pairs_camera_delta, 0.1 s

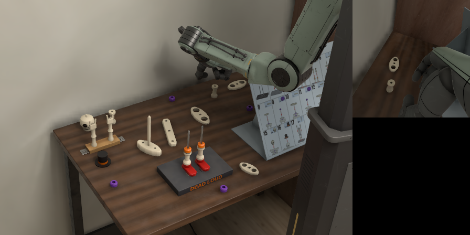R 125 -142 2024, -14 59 79, 93 -19 31, 20, tips 22 29 128, 23 84 131, 8 53 90, -13 49 80. Base. Camera 1216, 3 -80 -60

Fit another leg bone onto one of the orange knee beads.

position x=+8 y=+7 z=+45 rotation rx=+0.0 ry=+3.7 rz=+2.5 grip=+1 thumb thumb_x=+0 thumb_y=+0 thumb_z=+0 index index_x=+0 index_y=+0 index_z=+0 middle middle_x=+0 middle_y=+0 middle_z=+0 ring ring_x=+0 ring_y=+0 ring_z=+0 | base forward=+0 left=+0 turn_left=+0.0
